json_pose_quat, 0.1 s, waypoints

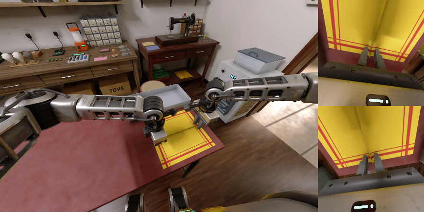R 386 -236 13, 0 3 -100, 97 25 0, 19. L 332 -27 13, 1 -4 -100, -97 -25 0, 19. Base. Camera 118 -10 456, 68 -9 -73, -13 -99 0
{"right": {"position": [0.386, -0.236, 0.013], "rotation": [0.012, -0.613, -0.790, -0.012], "gripper": 0.019}, "left": {"position": [0.332, -0.027, 0.013], "rotation": [0.011, 0.791, -0.611, 0.015], "gripper": 0.019}, "base": [0.000, 0.000, 0.000]}

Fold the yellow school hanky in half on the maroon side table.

{"right": {"position": [0.386, -0.236, 0.010], "rotation": [0.013, -0.616, -0.788, -0.011], "gripper": 0.012}, "left": {"position": [0.331, -0.027, 0.010], "rotation": [0.011, 0.788, -0.616, 0.014], "gripper": 0.012}}
